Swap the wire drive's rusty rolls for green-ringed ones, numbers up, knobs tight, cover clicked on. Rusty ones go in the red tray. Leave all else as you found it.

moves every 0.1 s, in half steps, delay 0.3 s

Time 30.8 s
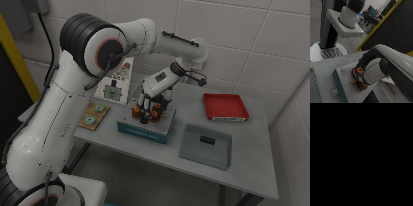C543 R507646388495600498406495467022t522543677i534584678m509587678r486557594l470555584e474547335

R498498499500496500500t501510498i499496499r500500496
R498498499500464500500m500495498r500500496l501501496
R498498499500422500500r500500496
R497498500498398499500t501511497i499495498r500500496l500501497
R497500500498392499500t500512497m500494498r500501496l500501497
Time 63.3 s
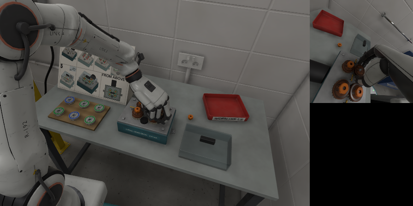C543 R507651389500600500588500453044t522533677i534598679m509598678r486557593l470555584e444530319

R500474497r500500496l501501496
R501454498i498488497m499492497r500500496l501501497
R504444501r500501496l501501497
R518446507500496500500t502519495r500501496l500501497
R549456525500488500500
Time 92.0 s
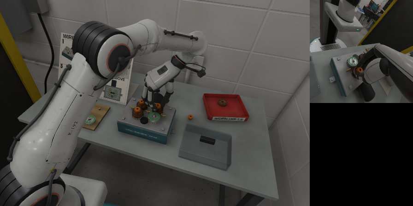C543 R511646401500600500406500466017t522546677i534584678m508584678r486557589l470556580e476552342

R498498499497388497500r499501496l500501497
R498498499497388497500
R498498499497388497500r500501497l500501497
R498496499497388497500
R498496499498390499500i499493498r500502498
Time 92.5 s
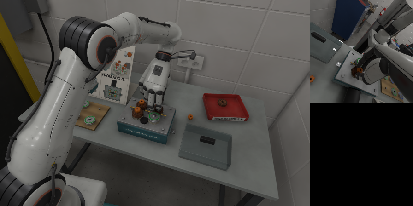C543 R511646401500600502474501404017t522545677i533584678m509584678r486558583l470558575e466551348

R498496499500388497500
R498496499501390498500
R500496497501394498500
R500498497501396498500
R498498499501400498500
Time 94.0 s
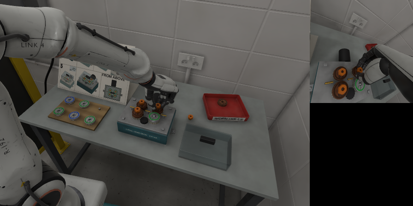C543 R510646401500600500575500566017t521546676i534584678m509585678r486560580l469559572e441527303

R500500497502476501500
R498500499502476501500
R498498499502474501500
R498498499500470500500
R498500499500466500500
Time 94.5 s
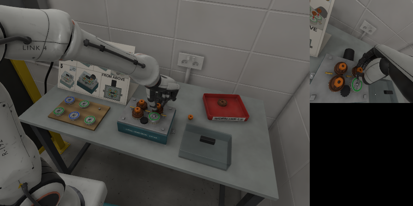C543 R510646401501600499556500583017t521546676i534584678m509585678r486560580l469559572e442527302

R498498499500462503500
R498498499500456503500
R498498499502450501500
R498498499502444501500
R498498499499432502500
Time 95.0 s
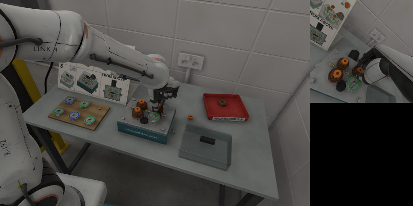C543 R510646401501600500529500596017t521546676i534584678m509585678r486560580l469559572e445527304

R500498500499422502500
R500500500500412503500
R500498497500402503500
R498498499497396503500
R500500500496396502500
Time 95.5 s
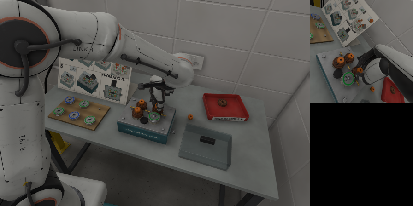C543 R510646401502600500470500595017t521545677i534584678m509584678r486560580l469559572e456531312

R500500500496410502500
R498498499496450502500t500514496m500494497r499501499
R498498499496486502500
hold
hold
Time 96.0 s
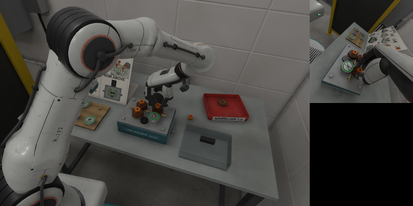C543 R511646401501600502405500532017t522545677i534584678m509584678r486560580l469559572e473543329

R498498499498502499500t500509498i499495499m500497499
R498496499498510499500t500502500i500499500m500499500
R498488499500540500500t500499500i500501500m500501500
R500484497500572500500t500499500i500502500m500501500
R498486496501594498500t501499499i500502499m500502499
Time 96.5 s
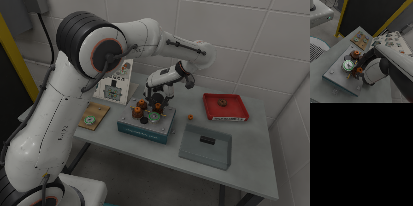C543 R511646401500600500404500526017t522545677i534584678m509584678r485561579l469559572e474544331

R497492497503602497500t501498500i500502500m500502500
R498494496503602497500t500496500i500506500m500506500r500499502l500499502
R498496496503596497500t500498500r501495505l501496504
R498498496504588495500r500497508l501497507
R497498497504574495500t500501500r500499505l501499505
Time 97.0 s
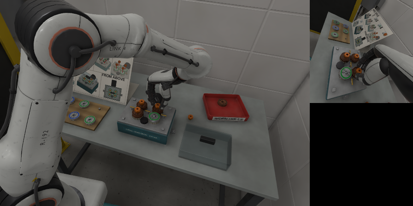C543 R510644401499600498441501581022t522543677i534586678m509586678r485561579l469559572e464535319

R498496499501562496500r500500504l501500503
R498498499501554496500r500501505l501500502
R498498499501548496500r500501505l500500502
R500498497501538496500r500501504l500500502
R498498499500532497500r500500503l500500502
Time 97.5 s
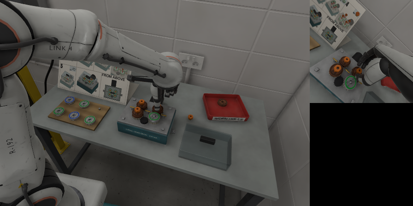C543 R510644401499600499515501599029t522541677i534592678m509591678r486557587l469556579e447528306

R498498499500530497500r500499502l501500502
R500498500500528497500l501500503
R500498500500526497500
R500498500500524497500
R498498499498524499500
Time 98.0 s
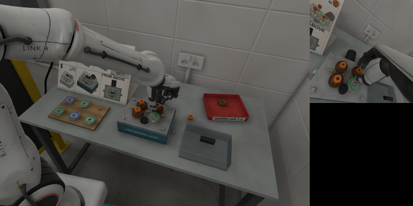C543 R510644401499600500551500586029t522541677i534592678m509591678r486558593l469556582e441527302

R498500499498528499500
R500500500498530499500
R500498500498534499500
R500498500498540499500
R500498500498550499500
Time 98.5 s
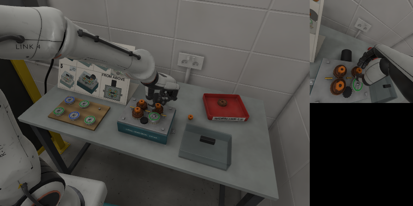C543 R510644401500600500571500570029t522541677i534592678m509591678r486557594l470556584e440527301

R500500500498564499500
R500500500498574499500
R500500500498584499500
R500500500498592499500
R500502500496598499500
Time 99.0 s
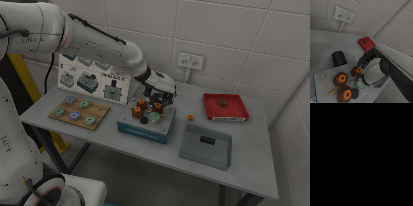C543 R510643401499600501595500532029t522541677i534592678m509591678r486557594l470556584e441527306

R498502499496602502500
R497504500497606503500
R498504499497608503500
R498504499497610503500
R498504499497610503500
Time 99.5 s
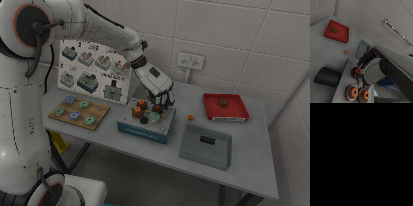C543 R511643401501600502584500446029t522541677i534592678m509591678r486557594l470556584e447533327

R497504497499610504500
R497504497500610503500
R498502499502608504500
R498500499502608504500
R500502497503604503500
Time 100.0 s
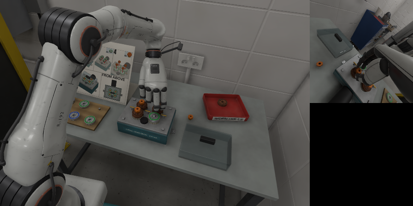C543 R511643401502600500494500400029t522541677i534592678m509591678r486557594l470556584e461549347

R498510499503600503500
R498512499505582504500
R498506499506544502500
hold
hold
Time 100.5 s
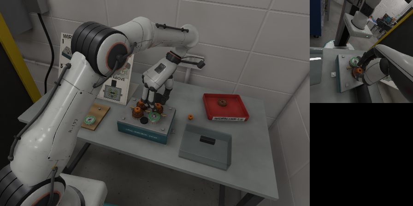C543 R511645401502600498413500451029t522541677i534592678m509591678r486557594l470556584e475554345

hold
R498498499502500501500t500505500i500495500m500495500
Rt500506500i500494500
Ri500494500m500495500
Rt500500499i500494500m500494500
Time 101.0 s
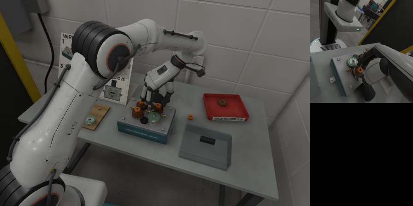C543 R511646401501600500405501469029t522541677i534592678m509591678r486557594l470556584e476552342

Ri500494500
Rt500504499i499498499m500499499
Rt500511498i499497498m500499498r500500498l500500498
Rt501516497i498496498m500497498r500500496l501500496
R498498499500484500500t501516496i499493498m500494498r500500496
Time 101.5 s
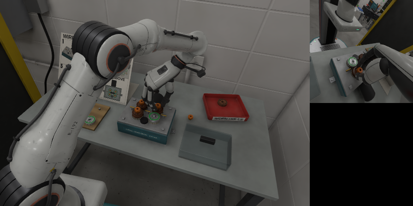C543 R510646401500600500405500469020t522543677i534584679m509585679r486557594l470556584e476552342

R497498497500446500500r500500496l501501496
R497500497500412500500m499494497r500500496l501501496
R497500497498394499500r500500496
R497498497498390499500r500501496l500501497
R496498499497388497500r500501496l500501497
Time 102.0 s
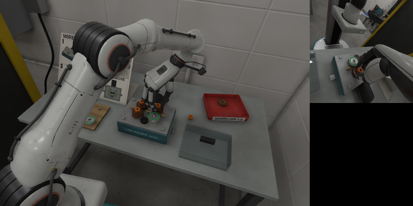C543 R511646401500600501412500452017t522546677i534584678m509585678r486557590l470556580e475553344

R498498499497388497500
R498498499497386497500r499501496l500501497
R498498499497388497500
R498498499497390497500
R500496497498390499500r500502498l500501499
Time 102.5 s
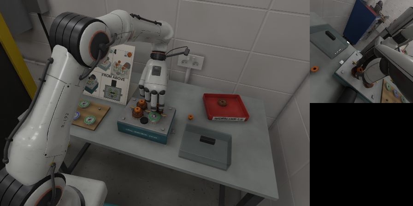C543 R511646401500600502497502400017t522546677i534584678m508585677r486558583l470558575e462549347

R498496496501390498500
R500498497501394498500
R500498497501400498500t500514496r499502499
R500498497501402498500
R498498496501410498500
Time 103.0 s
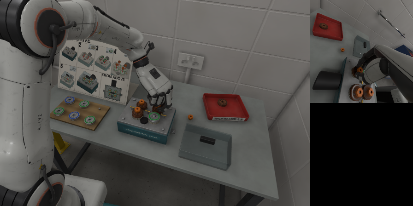C543 R511646401499600500586501448017t522546677i534584678m508585677r486560580l469559573e448534328

R498498496503422500500
R500498497503430500500
R500498497503442500500
R500498497503454500500
R500498497503462500500
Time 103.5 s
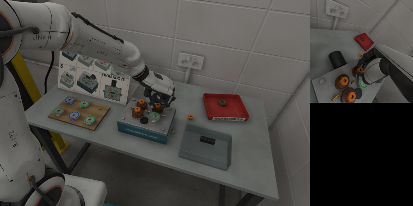C543 R510646401500600499594501533017t522546676i534584678m508585677r485561579l469559572e442527308

R500498497503466500500
R500498497502472501500
R501498498502474501500
R501500498502476501500
R501498498502476501500
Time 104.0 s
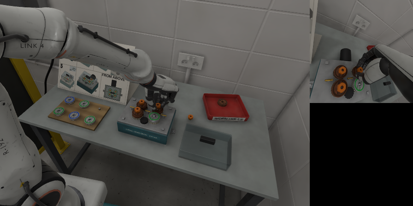C543 R510646401501600499571500570017t521547676i534584678m508585677r485561579l469559572e441527302

R500498500502476501500i498492497
R500500500502474501500
R501498498500472500500
R501498498500468500500
R500498500502462501500
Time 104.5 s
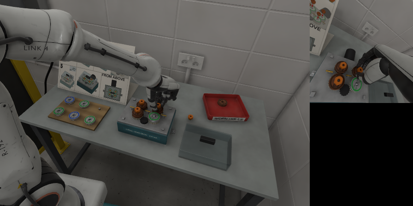C543 R510646401500600499552500585017t521547676i534584678m508585677r485561579l469559572e442527303

R500498500502456501500
R500498500502450501500
R500498500502444501500
R500498500500434503500
R500498500500420503500
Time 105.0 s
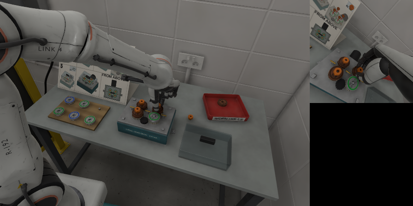C543 R510646401501600499521500598017t521546676i534584678m508585677r485561579l469559572e446528305

R500498500499408504500
R500498500499402504500
R500498500497396503500
R500498500497396503500
R499498502496408505500
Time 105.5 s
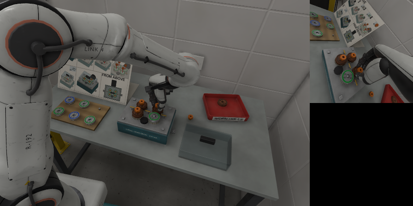C543 R510646401502600501453500588017t521546677i534584678m508585677r485561579l469559572e460532315

R499498502495450503500
R497498500496486502500
Rm501496499
hold
Rt500509498i499495499m500497499
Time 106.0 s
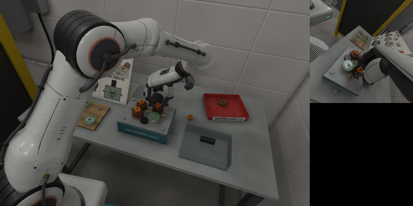C543 R511646401501600501403501526017t522546677i534584678m508585677r485561579l469559572e474544331

R498498499497504500500t500502500i500499500m499499500
R498494499498516499500t500499500i500501500m499500500
R497488497500548500500t500499500i500502500m500501500
R497484497500578500500t500498499i500502499m500502499
R498488496501596498500t500499499i500503499m500503499
